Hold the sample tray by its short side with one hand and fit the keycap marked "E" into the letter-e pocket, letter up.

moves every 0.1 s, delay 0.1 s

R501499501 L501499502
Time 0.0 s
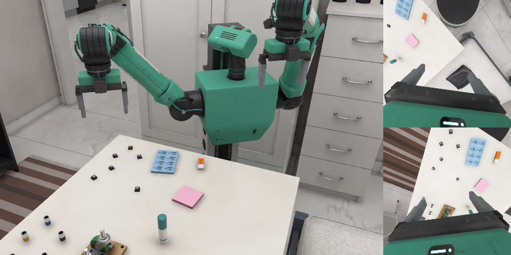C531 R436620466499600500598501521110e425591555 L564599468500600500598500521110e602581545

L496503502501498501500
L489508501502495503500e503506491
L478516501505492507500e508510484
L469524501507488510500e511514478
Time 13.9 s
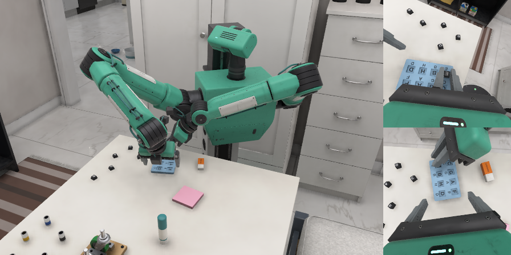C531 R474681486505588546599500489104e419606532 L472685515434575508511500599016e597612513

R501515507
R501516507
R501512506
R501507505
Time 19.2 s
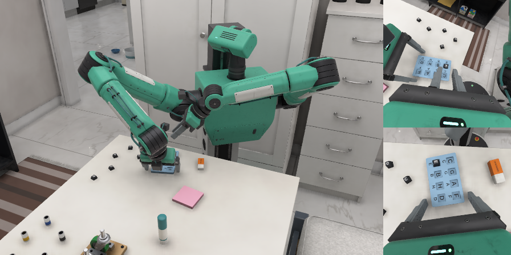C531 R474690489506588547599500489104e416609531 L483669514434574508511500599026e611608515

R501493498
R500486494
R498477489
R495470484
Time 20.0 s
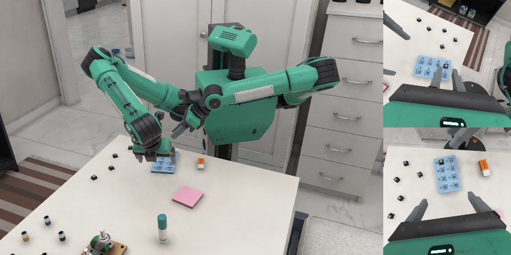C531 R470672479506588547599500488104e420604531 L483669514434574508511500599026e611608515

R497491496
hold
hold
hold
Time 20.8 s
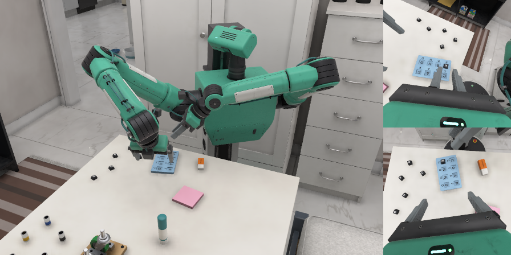C531 R469670478506588547599500489104e421604531 L483669514434574508511500599026e611608515

hold
hold
hold
hold
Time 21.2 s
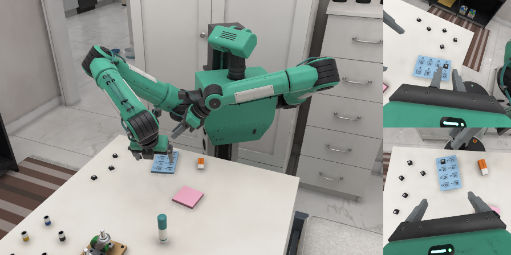C531 R469670478506588547599500489104e421604531 L483669514434574508511500599026e611608515

done
